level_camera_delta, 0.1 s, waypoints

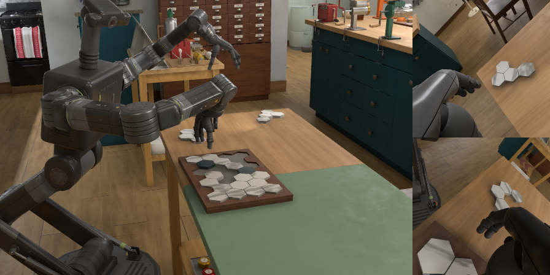R -21 568 1517, -2 100 -5, -39 4 92, 65, tips 15 6 124, 24 86 125, 6 87 126, -10 40 66, -22 39 59. L 61 428 2025, 0 100 -1, -100 0 -4, 96, tips 15 12 123, 21 -106 124, 4 -106 125, -13 -107 122, -28 -104 102. Base. Camera 640, -1 34 94, 100 3 0

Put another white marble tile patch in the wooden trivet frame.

R487501589502524498501t500500500i500500500m500501500r500500500l501500499 L500500500500500500500 B500500500
